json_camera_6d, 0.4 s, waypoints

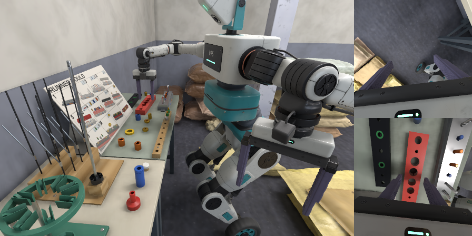R -189 -126 1135, 0 90 44, 99 6 -12, 68. L 213 169 418, -1 90 44, -83 -25 49, 128. Base. Camera 450, 1 -90 -44
{"right": {"position": [-0.189, -0.126, 1.135], "rotation": [0.136, -0.439, 0.888, 0.991, 0.064, -0.120], "gripper": 0.068}, "left": {"position": [0.213, 0.169, 0.418], "rotation": [-0.555, 0.358, -0.751, -0.832, -0.254, 0.494], "gripper": 0.128}, "base": [0.000, 0.000, 0.000]}

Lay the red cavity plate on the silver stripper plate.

{"right": {"position": [-0.191, -0.092, 1.154], "rotation": [0.135, -0.436, 0.890, 0.991, 0.070, -0.116], "gripper": 0.068}, "left": {"position": [0.213, 0.168, 0.418], "rotation": [-0.555, 0.358, -0.751, -0.832, -0.254, 0.493], "gripper": 0.128}, "base": [0.000, 0.000, 0.000]}
